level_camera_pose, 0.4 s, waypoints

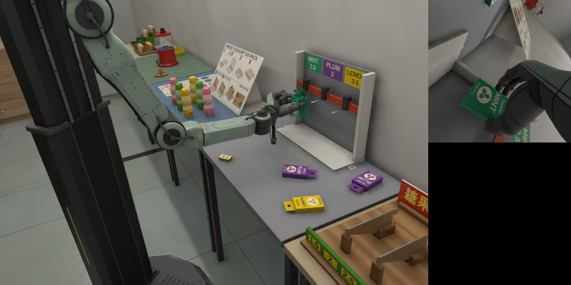R 278 561 1301, 92 -2 40, -40 1 92, 65, tips 20 14 149, 31 97 150, 8 97 150, -13 50 74. Base. Camera 715, -5 48 87, 100 10 0
R569640575592498540460501592065t500500500i500500500m500500500r500500500 B500500500

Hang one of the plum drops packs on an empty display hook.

R562642568592504538462498592075t500495500i500506500m500506500r500498506
